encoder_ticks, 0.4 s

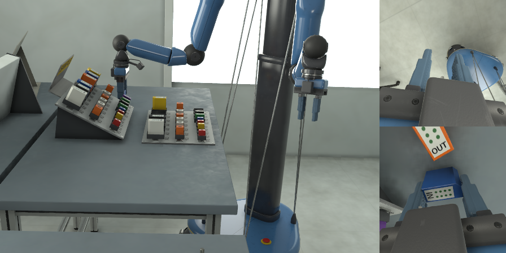R joints 43 8 97 0 -105 10, 374 -490 42, 0 0 -100, -80 -60 0, 55. L joints 31 -6 131 0 -114 -25, 360 384 143, 17 10 -98, 12 -99 -8, 36. Torso joints 766. Base. Camera 1663 950 588, -73 -59 -34, -64 77 4
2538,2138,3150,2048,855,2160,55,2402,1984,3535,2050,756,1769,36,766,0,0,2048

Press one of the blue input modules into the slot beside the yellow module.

2529,2137,3196,2047,813,2143,45,2404,1984,3535,2051,756,1768,36,766,0,0,2048
